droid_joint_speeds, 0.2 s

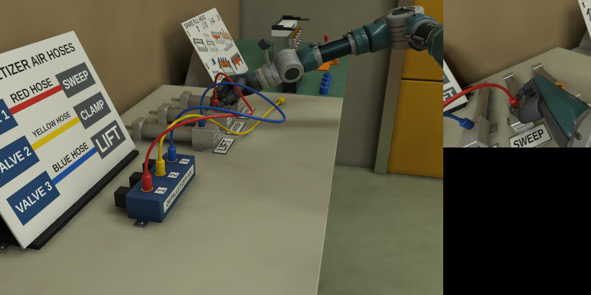R joints 90 75 -108 94 65 -10 92, 639 -331 915, 45 69 -57, 84 -54 0, 3, tips 17 36 124, 16 61 125, 7 46 62, -10 43 56, -22 42 51. Torso joints 622. Base. Camera 292 834 1332, 25 -88 -41, -96 -27 -1

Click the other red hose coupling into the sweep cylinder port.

[0.01, 0.00, -0.01, 0.00, 0.01, 0.00, -0.01, 1.00, -0.007, -0.034, 0.023, -0.012, 0.039, 0.030, 0.000, 0.000, 0.000, 0.000, 0.000, 0.000, 0.000, 0.000, 0.000, 0.001, 0.000, 0.000, 0.00]
